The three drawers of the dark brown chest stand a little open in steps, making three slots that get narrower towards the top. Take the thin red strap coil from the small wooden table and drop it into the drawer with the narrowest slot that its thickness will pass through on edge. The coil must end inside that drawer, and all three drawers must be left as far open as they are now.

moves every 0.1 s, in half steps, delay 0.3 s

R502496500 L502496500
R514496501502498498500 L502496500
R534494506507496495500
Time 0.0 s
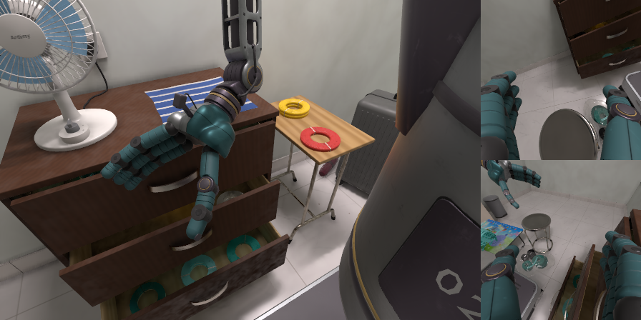C540 R455597334447544428419499559202t500381732i537616735m500616735r463616735e505453433 L427605202452554569587535534202t500620732i537383734m500383734r463383734e545478130

R563492513511494491500
R590494519514490485500
R606494525516488482500
R608494527514486479500
R608496529514486479500
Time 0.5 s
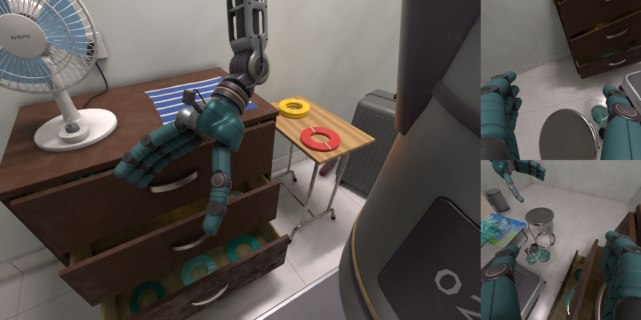C540 R464597336451551429417500556202t500381732i537616735m500616735r463616735e505448433 L427605202452554569587535534202t500620732i537383734m500383734r463383734e545478130

R606500529512484479500
R605504533512486479500
R605508535512486477500
R605510537513488475500
R603514539513488475500
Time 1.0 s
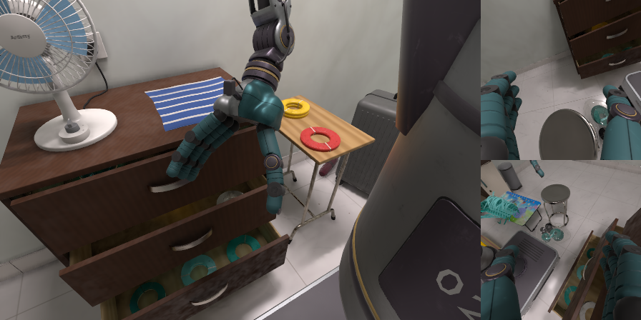C540 R493597345469567433412507548202t500381732i537616735m500616735r463616735e507432431 L427605202452553569587535534202t500620732i537383734m500383734r463383734e545478130

R602516541513490473500
R600520545515490473500
R598522546517492474500
R596524546519492472500
R596524548521494472500e475506491
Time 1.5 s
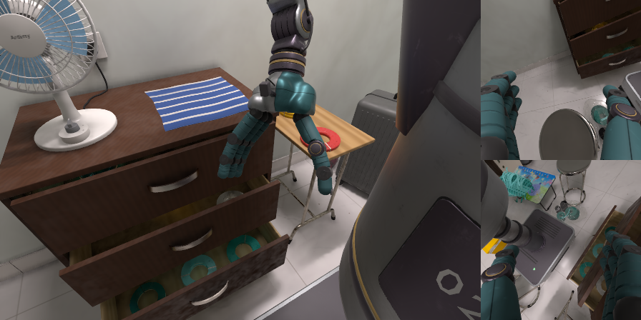C540 R521601356489579440412520542202t500381732i537616735m500616735r463616735e506426429 L427605202452554569587535534202t500620732i537383734m500383734r463383734e545478130

R593524552523494472500e481510494
R593524556523494472500e504508504
R590524560525496472500e535506516
R579520556525496476500
R563512549524496480500e601496531
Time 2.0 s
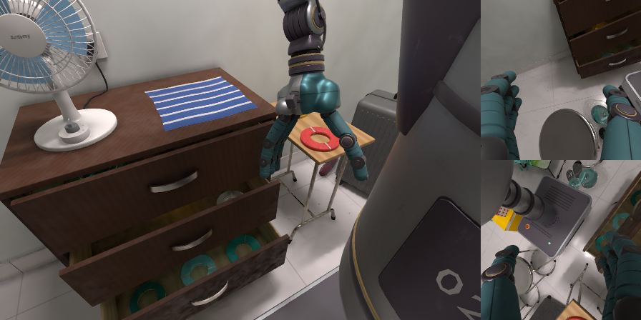C540 R546609369511589455416532543202t500381732i537616735m500616735r463616735e504427429 L427605202452554569587535534202t500620732i537383734m500383734r463383734e545478130

R554510546522498484500
R552510556526498487500
R557512568530498485500
R558512584537498488500e589514517
R549510594539498492500e553514512
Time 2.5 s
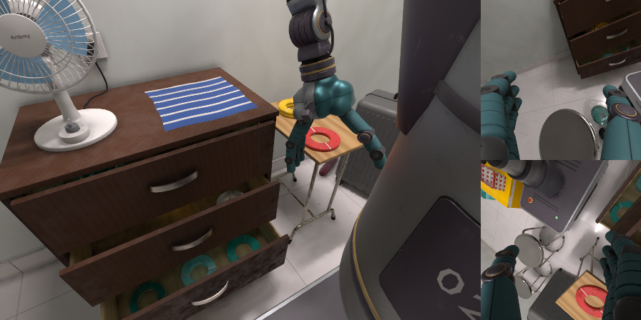C540 R565614384529592474422539549202t500381732i537616735m500616735r463616735e520428435 L428605202452553569587535534202t500620732i537383734m500383734r463383734e545478130

R536506600538496498500e522516504
R521500605536494502500e496506502
R509496606534490506500e496500502 L502498498
R501488609529488507500e496496498
R497488608525488511500e498490498
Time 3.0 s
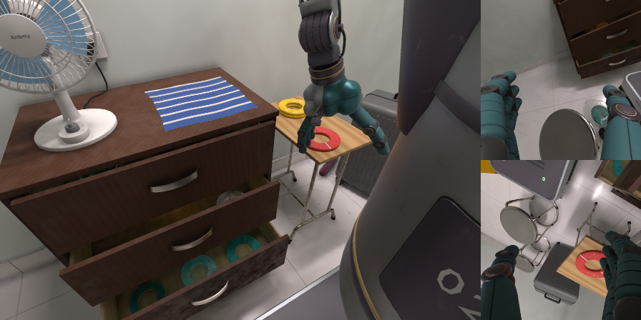C540 R578617409537593504424527558202t500381732i537616735m500616735r463616735e536430438 L427605202452554569587535534202t500620732i537383734m500383734r463383734e545478130

R493490608523490512500e500494498
R492510598521490512500e496518504 L502496500
R496546580517492510500e503556512
R498570556512494505500e512578517
R503572530e517582514
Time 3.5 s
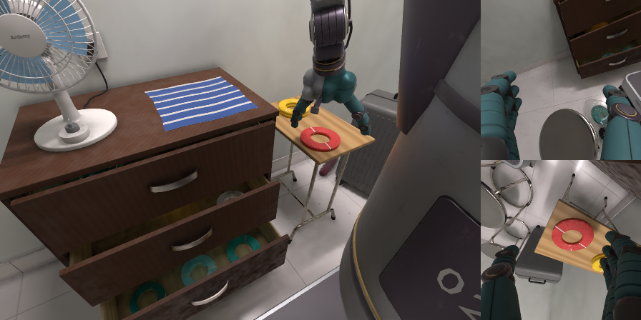C540 R576615439527592529417507556202t500381732i537616735m500616735r463616735e536428438 L427605202452554569587535534202t500620732i537383734m500383734r463383734e545478130

R503554510e505560509
R504528498
R502508496
R502502498502500502500
hold
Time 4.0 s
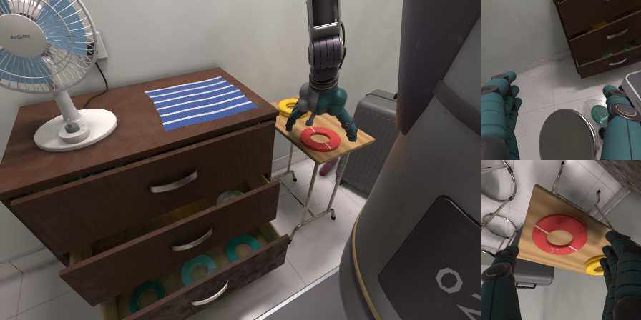C540 R575631450523591535415501553202t500381732i537616735m500616735r463616735e538443441 L428605202452554569587535534202t500620732i537383734m500383734r463383734e545478130

hold
hold
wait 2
R504496498
hold
hold
